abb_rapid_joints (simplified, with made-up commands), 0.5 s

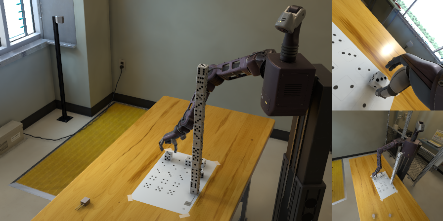R joints 57 43 -116 75 11 -39 115, 488 -288 59, -1 0 -100, 94 -35 0, 57, tips 12 4 105, 19 74 106, 6 74 106, -9 34 55, -18 33 50. Torso joints 880. Base. Camera 661 1537 1261, -7 -88 -47, -100 7 2
MoveAbsJ [56.8,43.5,-115.8,74.6,11.2,-39.4,115.0], v10, fine, tool0;
g_MoveTo 57.2;
Set_thumb [12.3,4.2,104.7];
Set_index [19.4,74.0,105.7];
Set_middle [5.7,74.1,105.6];
Set_ring [-8.6,33.8,55.1];
Set_little [-18.2,33.0,49.6];
Set_torso [879.7];
Set_base [0.0,0.0,0.0];

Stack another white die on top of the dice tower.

MoveAbsJ [55.4,42.2,-115.2,71.6,10.5,-37.9,115.4], v30, fine, tool0;
g_MoveTo 51.9;
Set_thumb [12.3,8.2,104.7];
Set_index [19.4,71.0,105.7];
Set_middle [5.7,69.1,105.6];
Set_little [-17.5,33.0,48.9];
